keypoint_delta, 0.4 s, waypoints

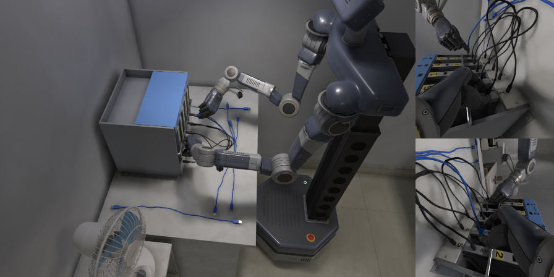R -51 1086 1051, -71 70 1, -7 -5 -100, 2, tips 14 34 124, 16 59 126, 7 44 67, -10 42 59, -22 41 54. L -119 1114 852, -66 73 19, -25 2 -97, 1, tips 15 -36 125, 16 -58 125, 7 -45 63, -10 -43 56, -22 -42 51. Base. Camera 1234, -1 77 64, 100 2 0

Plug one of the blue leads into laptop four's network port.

R500500500501500496501500505t500506499i501494498m500500499r500500500l501500499 L501500501498500494501500505t503503500i499496500m500500500r500501500l500500500 B500500500
